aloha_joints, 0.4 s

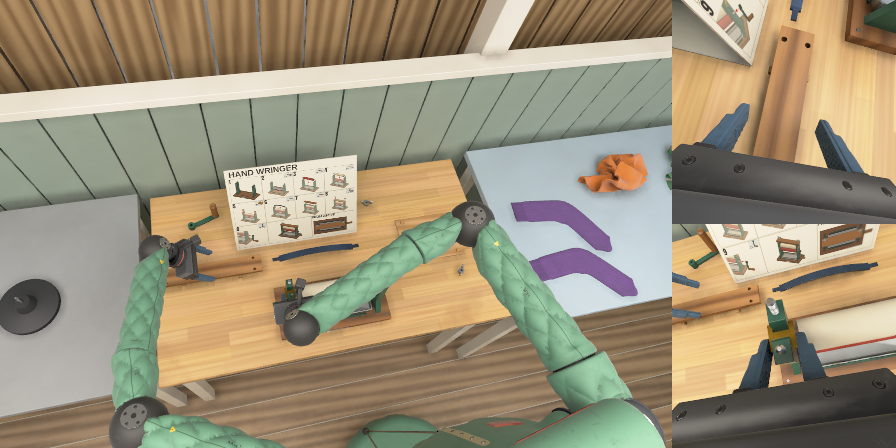R joints 89 -6 -101 102 -129 96 114, 616 328 203, 62 -4 -78, -6 -100 0, 30. L joints 77 62 -96 70 -52 71 -97, 825 545 66, -4 -59 -80, -100 6 0, 82. Torso joints 685. Base. Camera 222 437 1462, 42 -21 -89, -27 -96 10
[1.338, 1.077, -1.672, 1.230, -0.907, 1.245, -1.696, 0.74, 1.560, -0.113, -1.756, 1.789, -2.246, 1.673, 1.993, 0.28, 0.685, 0.000, 0.000, 0.000]

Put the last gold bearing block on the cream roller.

[1.339, 1.078, -1.672, 1.232, -0.907, 1.245, -1.696, 0.74, 1.561, -0.112, -1.755, 1.790, -2.244, 1.674, 1.993, 0.38, 0.685, 0.000, 0.000, 0.000]
